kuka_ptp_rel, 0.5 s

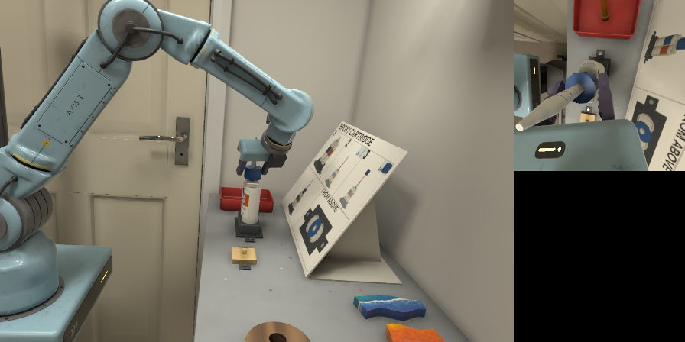R joints 3 28 15 91 7 82 47, 546 173 1003, -17 56 -81, 96 28 -1, 52. Torso joints 425. Camera 434 -650 1222, 11 96 -26, 99 -9 9

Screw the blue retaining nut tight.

PTP_REL {A1 -2.34, A2 11.10, A3 11.74, A4 -17.15, A5 -37.87, A6 35.10, A7 -40.09}
